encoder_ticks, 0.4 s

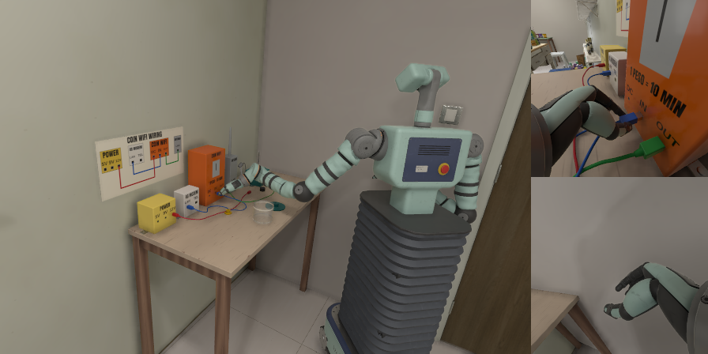R joints -9 12 -40 139 -11 -72 121, 362 -61 141, 56 66 -50, 77 -64 0, 17, tips 13 19 104, 13 60 105, 5 37 63. L joints 13 36 31 70 0 -87 154, 353 755 53, 45 55 -70, 77 -64 0, 4, tips 13 -27 104, 13 -50 105, 5 -38 53. Torso joints 278. Base. Camera -1026 854 641, 92 -21 -33, -20 -98 7
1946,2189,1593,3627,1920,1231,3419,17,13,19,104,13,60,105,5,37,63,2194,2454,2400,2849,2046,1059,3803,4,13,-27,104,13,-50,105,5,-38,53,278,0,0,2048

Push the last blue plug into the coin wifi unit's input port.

1946,2188,1593,3626,1920,1230,3419,16,12,19,104,13,60,105,5,37,63,2203,2460,2397,2833,2044,1067,3803,0,16,-53,93,18,-26,93,5,-37,54,278,0,0,2048
